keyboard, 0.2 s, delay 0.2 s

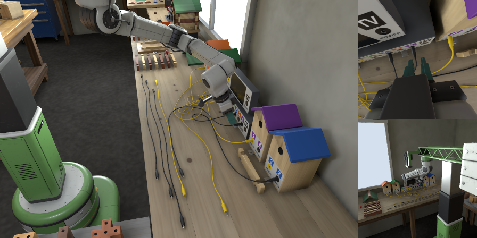R 223 634 852, 43 90 4, 11 0 -99, 20. Base. Camera 712, 0 60 80, 100 0 0

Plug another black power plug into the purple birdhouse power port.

> a22 r5 s21 e8
